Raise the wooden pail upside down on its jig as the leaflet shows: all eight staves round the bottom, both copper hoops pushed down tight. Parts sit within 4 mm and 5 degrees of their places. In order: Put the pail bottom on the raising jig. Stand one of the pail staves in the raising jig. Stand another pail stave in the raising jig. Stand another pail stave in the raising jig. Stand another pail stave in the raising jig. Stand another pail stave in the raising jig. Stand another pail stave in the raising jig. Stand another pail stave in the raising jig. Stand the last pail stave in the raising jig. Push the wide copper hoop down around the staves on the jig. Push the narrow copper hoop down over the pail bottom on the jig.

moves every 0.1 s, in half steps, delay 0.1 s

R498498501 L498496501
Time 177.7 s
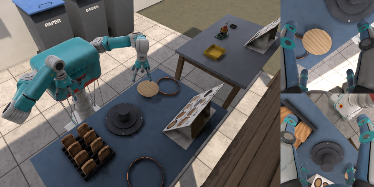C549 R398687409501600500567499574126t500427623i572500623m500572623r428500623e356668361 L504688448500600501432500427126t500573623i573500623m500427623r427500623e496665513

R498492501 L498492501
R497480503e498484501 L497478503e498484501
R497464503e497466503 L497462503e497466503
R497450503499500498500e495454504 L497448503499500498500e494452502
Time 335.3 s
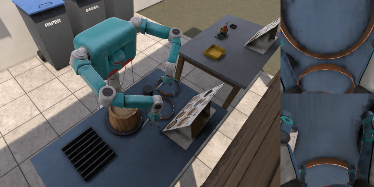C549 R526751398498600495457504590126t500405609i595500610m500595610r405500610e456684400 L554751479502600505590496543126t500605599i604500600m500396600r396500600e567676545

hold
Rr495500494
hold
R501508503 L496508500
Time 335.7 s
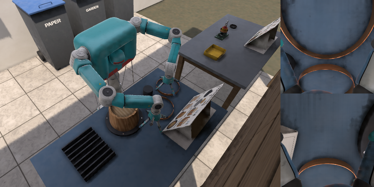C549 R526751398498600495457504590126t500400604i602500603m500602603r398500602e456684400 L554751479502600505590496543126t500605599i604500600m500396600r396500600e567676545

R503522503 L494522499
R504538506 L492540499
R501550507 L495550496
R503546519 L491546485
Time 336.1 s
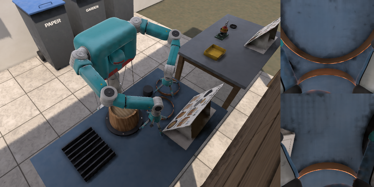C549 R527759399498600495457504590126t500400604i602500603m500602603r397500602e458688403 L553759479501600505590496543126t500605599i604500600m500396600r396500600e566681543

R510532533 L489532471
R509516530 L488516473
L494504489
Rm500504495r497500497
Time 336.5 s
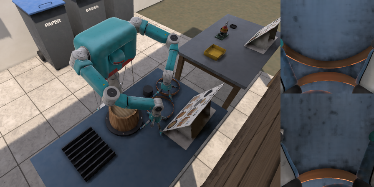C549 R528763403498600495457504590126t500400604i602500603m500602603r397500601e459691406 L552764475502600505590496543126t500605599i604500600m500396600r396500600e563684539

Rm500505494r497500496
Rm500505493r497500496 Lm500498498r498500498
Rm500506493r497500496
Rr497500496 Lm500498497r498500497
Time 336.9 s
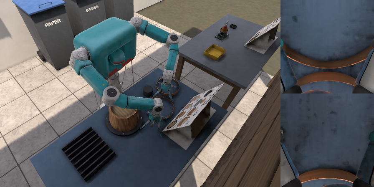C549 R528764403498600495457504590126t500401605i602500603m500603601r396500600e459691406 L552764475501600504590497543126t500605599i604500600m500396601r396500601e564684539

R502496510m500506493r496500495 L496494494m500497496r497500496
R503482512m500506492 L497482492
R504464515m500506492r496500495 L496462489m500497496r497500496
R504438515m500507490 L493436490
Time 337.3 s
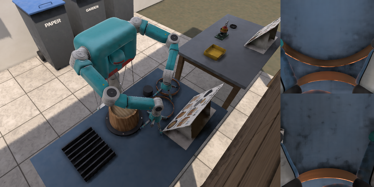C549 R528761403498600494458504590126t500401605i602500603m500603601r396500601e459690405 L552761474502600506590496543126t500605599i604500600m500396601r396500601e564683539

R503416514m500507490r495500493 L492414492m500496495r496500495
R499402502500500500500m500503496r497500496e494446478 L499404502m500498498r498500498
R496396498m500501499r498500498e496440479 L498396499m500499498r499500498
R486396496r499500499 L488394497m500498498r498500498
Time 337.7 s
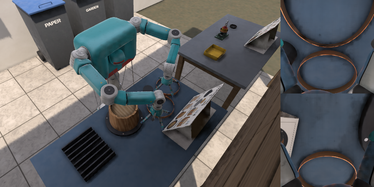C549 R528741404498600495457504590126t500401605i602500603m500604600r396500600e458679401 L551741473502600505590496543126t500605599i604500600m500396601r396500601e566672540

R471402492500502500500 L474400491500502500500
R448416484500504500500 L454416480500504500500
R425434476502506501500 L434434471500506500500
R406454470502508501500 L419452465500506500500
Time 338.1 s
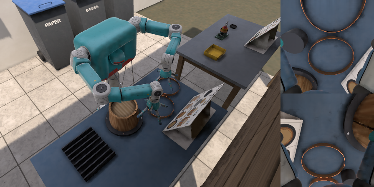C549 R518724401498600495459504591126t500401605i602500603m500604601r397500601e448670392 L542724469502600505591496541126t500605599i604500600m500396600r396500600e564663535

R396468468502508501500 L412468461500506500500
R392482468502508501500 L410482461500508500500
R391490465500508500500 L409492458500508500500
R391498465500508500500e391482474 L407498457500508500500
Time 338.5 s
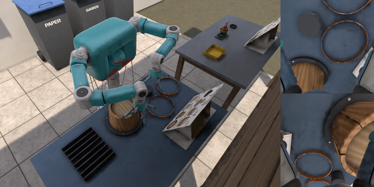C549 R495719394498600495464504593126t500401605i602500603m500604601r397500601e425668382 L523719460503600505593496536126t500605599i604500600m500396600r396500600e556661522

R390500467502508501500 L407500457500508500500
R390500467502506501500 L409500458499508502500
R394500469502506501500 L410502461499506502500
R404500471499508502500 L418500462500506500500
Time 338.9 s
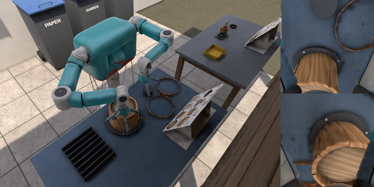C549 R472720386498600496469504595126t500401605i602500603m500604601r397500601e401663380 L504720451502600505595496530126t500605599i604500600m500396600r396500600e544661508

R417498475499506502500 L429500469498506499500
R440498482502504501500 L449498477498504499500
R463498490 L469498486
R483498495 L487498494499502502500
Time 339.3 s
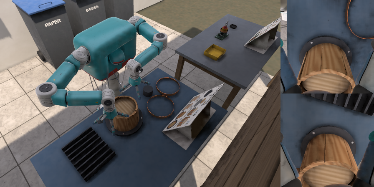C549 R458720382498600496473503596126t500401605i602500603m500604601r397500601e388659383 L492720446503600505596496528126t500605599i604500600m500396600r396500600e534661501

hold
R499498502 L499498502500500500500
L499498502
hold
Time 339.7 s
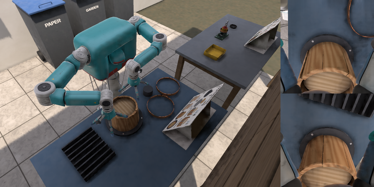C549 R457720382497600496473503596126t500401605i602500603m500604601r397500601e387659383 L492720446503600505596496527126t500605599i604500600m500396600r396500600e534661501

hold
hold
hold
hold
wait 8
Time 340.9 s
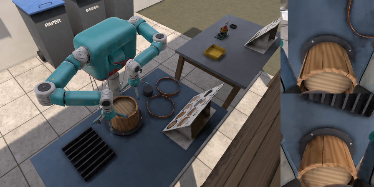C549 R457720382497600496473503596126t500401605i602500603m500604601r397500601e387659383 L492720446503600505596496527126t500605599i604500600m500396600r396500600e534661501

hold
hold
hold
hold
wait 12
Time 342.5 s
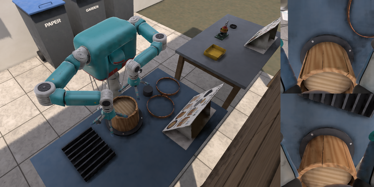C549 R457720382497600496473503596126t500401605i602500603m500604601r397500601e387659383 L492720446503600505596496527126t500605599i604500600m500396600r396500600e534661501

hold
hold
hold
hold
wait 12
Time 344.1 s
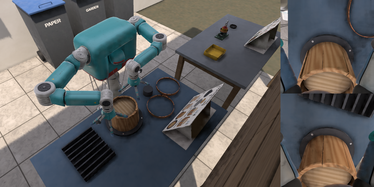C549 R457720382497600496473503596126t500401605i602500603m500604601r397500601e387659383 L492720446503600505596496527126t500605599i604500600m500396600r396500600e534661501

hold
hold
hold
hold
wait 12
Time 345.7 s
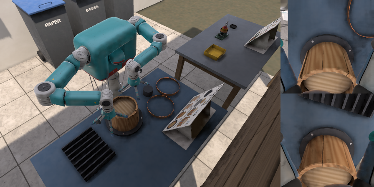C549 R457720382497600496473503596126t500401605i602500603m500604601r397500601e387659383 L492720446503600505596496527126t500605599i604500600m500396600r396500600e534661501

hold
hold
hold
hold
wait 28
